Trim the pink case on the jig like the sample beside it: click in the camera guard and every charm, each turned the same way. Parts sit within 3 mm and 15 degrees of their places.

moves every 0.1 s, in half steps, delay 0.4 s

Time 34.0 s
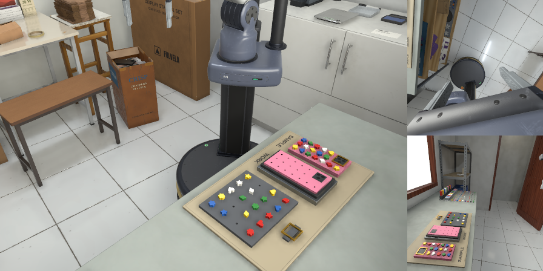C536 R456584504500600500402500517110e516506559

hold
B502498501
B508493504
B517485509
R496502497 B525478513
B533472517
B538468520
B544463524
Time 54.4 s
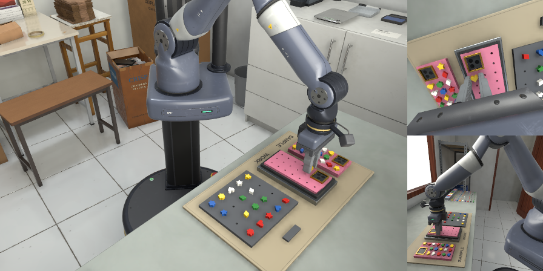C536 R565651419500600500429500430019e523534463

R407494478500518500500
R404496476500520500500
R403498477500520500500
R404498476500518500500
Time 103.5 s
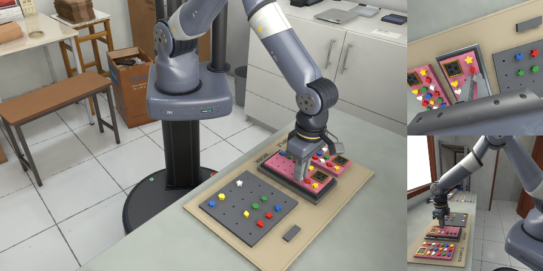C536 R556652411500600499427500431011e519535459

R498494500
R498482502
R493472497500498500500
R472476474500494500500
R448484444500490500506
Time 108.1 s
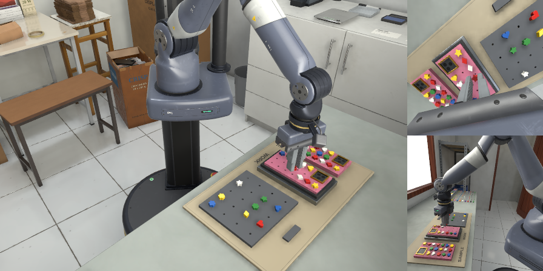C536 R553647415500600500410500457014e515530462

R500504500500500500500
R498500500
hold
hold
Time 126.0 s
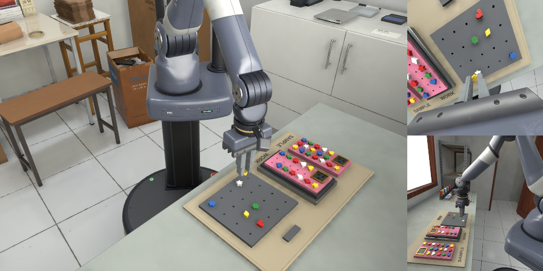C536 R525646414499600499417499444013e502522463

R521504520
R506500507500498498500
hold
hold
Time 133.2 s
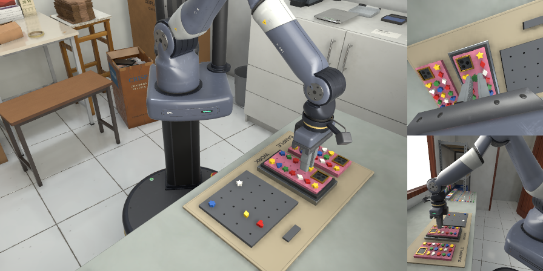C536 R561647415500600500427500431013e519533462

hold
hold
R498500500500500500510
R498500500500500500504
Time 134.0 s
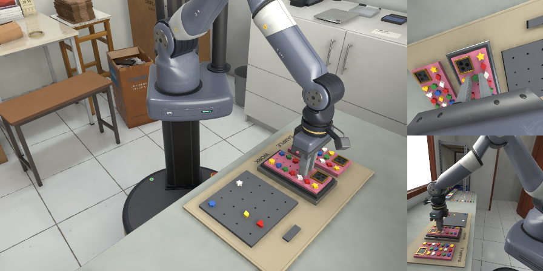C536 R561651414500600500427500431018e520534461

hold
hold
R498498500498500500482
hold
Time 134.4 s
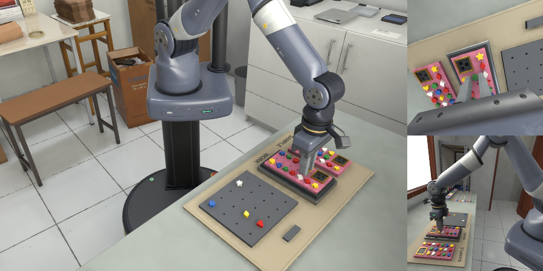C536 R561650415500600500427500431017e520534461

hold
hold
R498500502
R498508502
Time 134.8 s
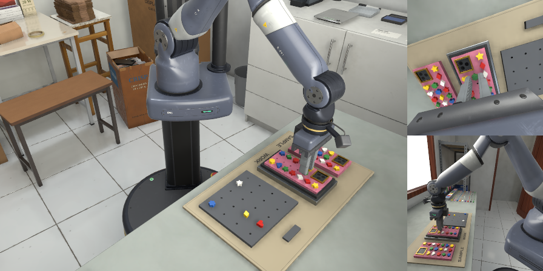C536 R561649415500600500427500432008e520533462

R497518503
R496520501
R496522501
R497524503
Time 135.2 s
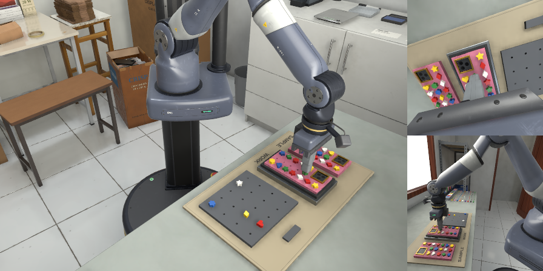C536 R561651415500600499427500431000e520534461

hold
hold
R498510500
R498496500
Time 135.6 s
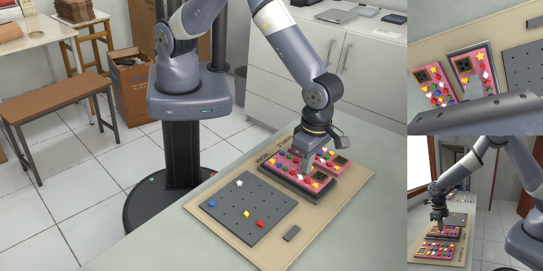C536 R561651415501600499427500431000e520534461

R498484500
R492476500
R463480490500504500500
R431490477500510500521
R413498470500514500500
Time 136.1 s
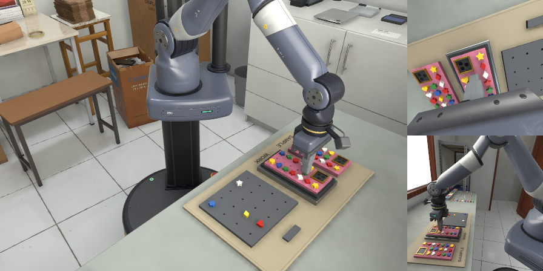C536 R561649415500600500427500431000e520534462

R407498468500516500500
R407498468500516500500
R405498468500516500500
R405498470500514500500
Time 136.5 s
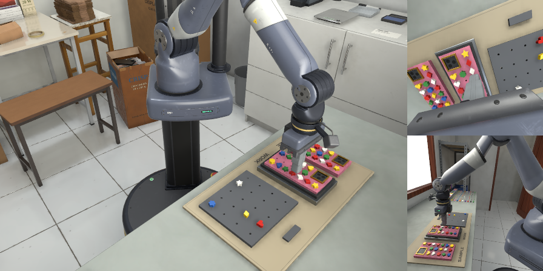C536 R546647410500600500422500437012e513530460

R405500470500514500500
R405500468500516500500
R407500470500516500500
R407506470498516502500
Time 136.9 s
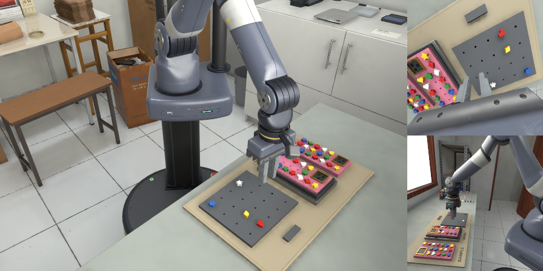C536 R529647404500600500416500446021e503528456

R413514470498514502500
R438526479500512500500
R463534490500512500500
R485522497
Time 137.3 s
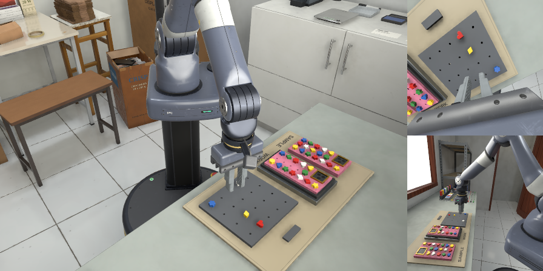C536 R509648397500600500410500456021e493528453

hold
hold
hold
hold
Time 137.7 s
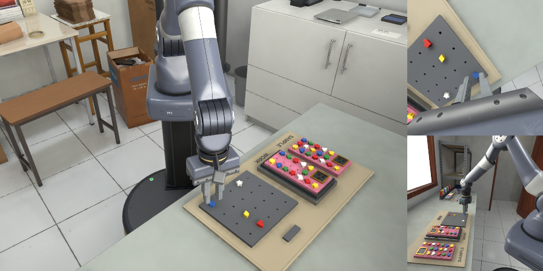C536 R499654393500600500407500463021e489531448

hold
hold
R500500502
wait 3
R498506500
R498512502
R500512502
R500508502
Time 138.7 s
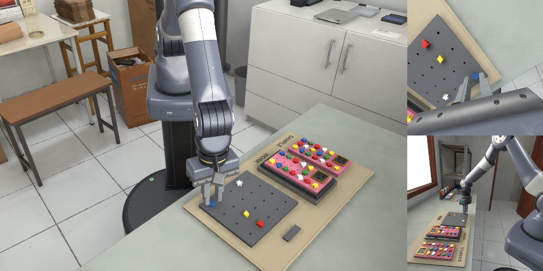C536 R500654394500600500407500463021e489531448

hold
hold
R498498500500500500488
hold
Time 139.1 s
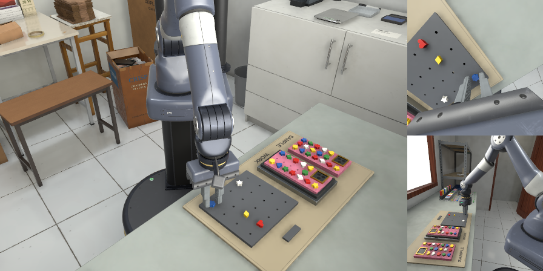C536 R500656394500600500407500463021e489533447

R498500502
hold
hold
R498500502500500500495
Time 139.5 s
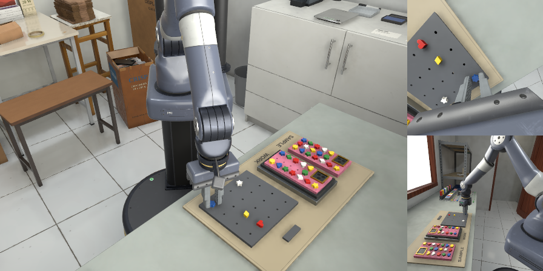C536 R500656393500600500407500463014e489533447

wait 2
R498486502
R503470503
R523454511500496500500
R546450522500490500500
R567464532500486500500
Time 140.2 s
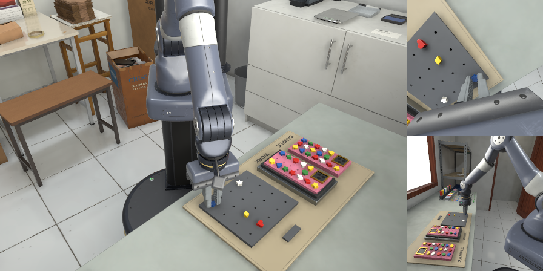C536 R500656394500600500407500463013e489532447

R578484536500484500500
R582496537500484500500
R584500538500484498500
R583500539500486498500
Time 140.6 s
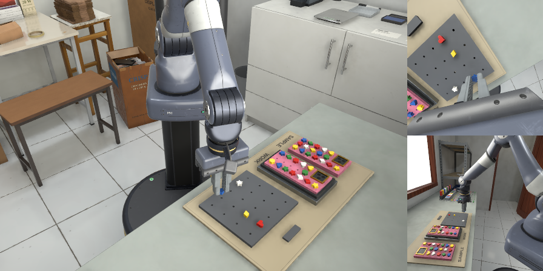C536 R511646399500600500410500456013e493527454

R583498541502486498500
R583498539502484500500
R584500538500484500500
R583500539500486498500
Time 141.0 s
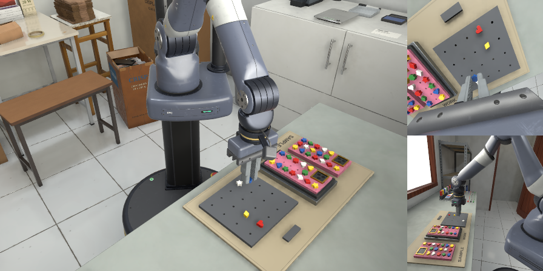C536 R529646406500600500416500446013e502526458

R580498537500486498500
R567502532500486500500
R550506524500488500500
R528504514
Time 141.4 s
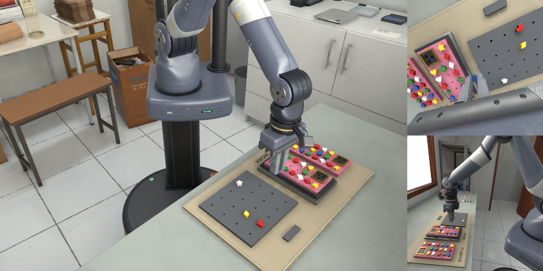C536 R548647415500600500423500436013e511528462

hold
hold
hold
hold
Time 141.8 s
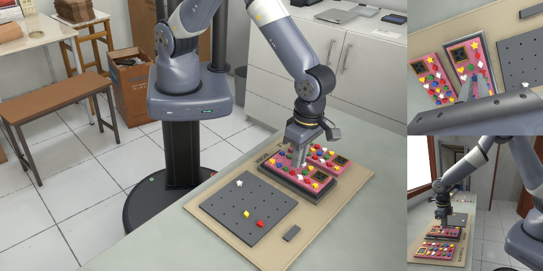C536 R557647419499600500427499431013e518530464

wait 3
R496498501
hold
R498498500
hold
R498504500
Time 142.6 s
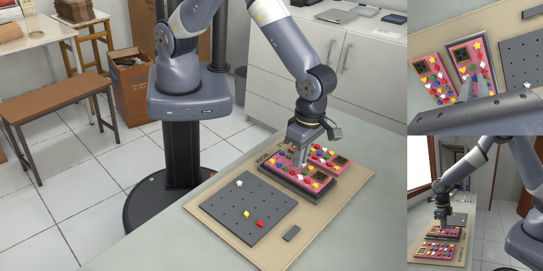C536 R557647419500600500427500431013e517530464

R498514500
R498518500
R498512500
R498504500
R498502500
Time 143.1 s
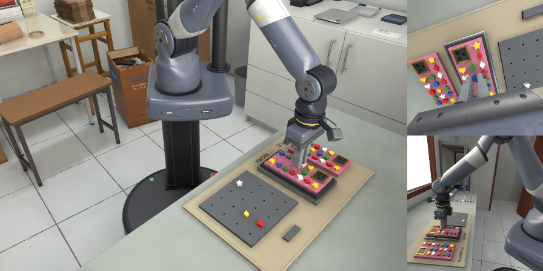C536 R557649418500600500427500431013e518530464

hold
hold
R498500500500500500510
R498500500500500500504
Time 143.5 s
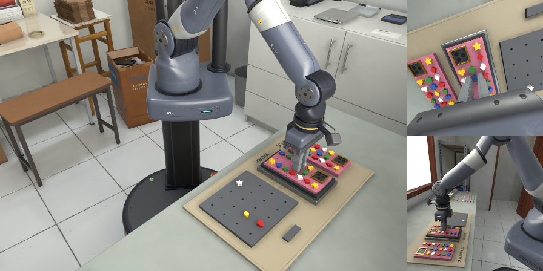C536 R557651418500600500427500431013e519531463

R498496500
R498492502
R498490502
hold
R498496500
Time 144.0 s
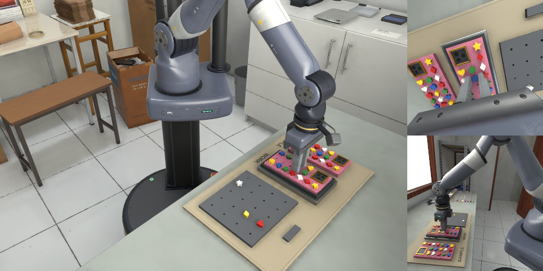C536 R557651418500600500427500431017e519531463

R498496500500500500482
hold
hold
hold
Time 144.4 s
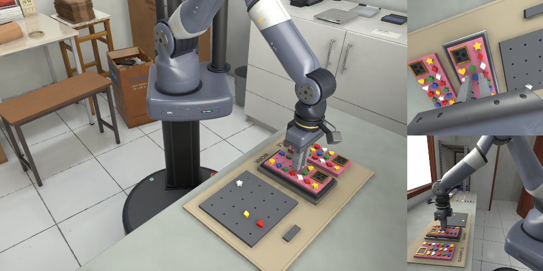C536 R557649418500600500427500431017e518531463

R498500502
R497510503
R497520503
R498520500
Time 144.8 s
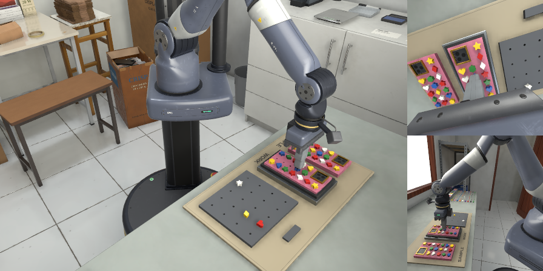C536 R557649418500600500427500431000e518531463

R498522500
R498524500
hold
hold
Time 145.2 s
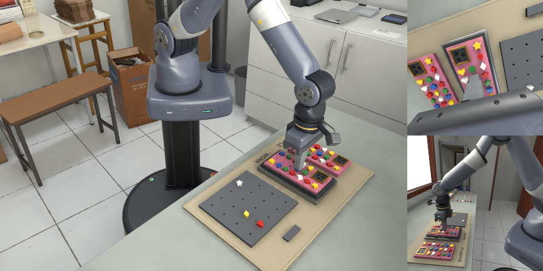C536 R557651419500600500427500431000e519531463

R498510500
R498496500
R498484500
R493476497500502498500
R470480476500514498500
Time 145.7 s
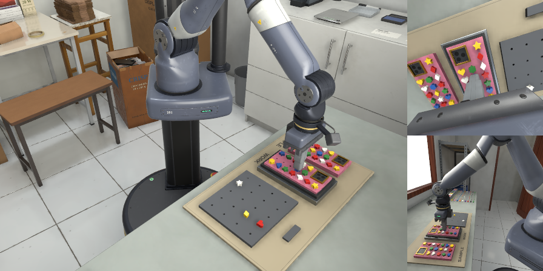C536 R557651419500600500427500431000e519532463

R446492453500526500519
R433498441500532500500
R431500440500536500500
R433498441500538500500
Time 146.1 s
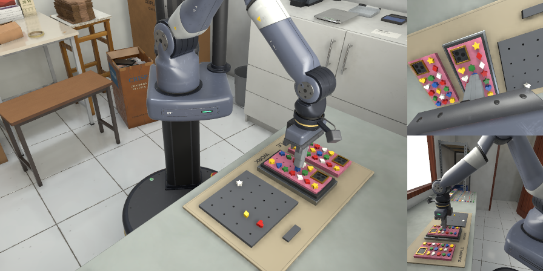C536 R555647416500600500424500435000e516530463

R433498441498538500500
R432498444498536500500
R434500443500536500500
R434506443500538500500
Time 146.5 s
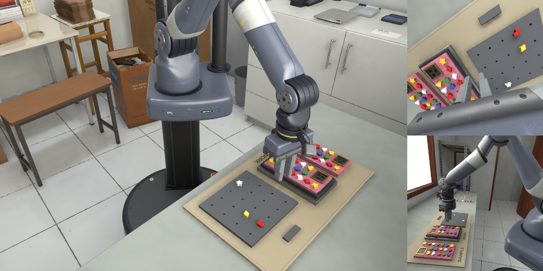C536 R540647403500600501410500457019e509531456

R439514448500536500500
R452526461498532500500
R472532478498524500500
R488522492500514500500
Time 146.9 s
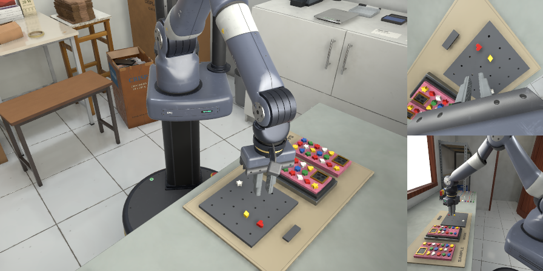C536 R526648391500600500401500483019e502534450

hold
hold
hold
hold
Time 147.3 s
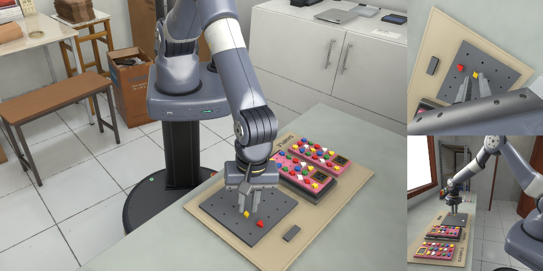C536 R519654385500600500400500502019e499539444

hold
R500498502
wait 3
R498506502498498500500
R498512502498494500500
R498512502
R498506500
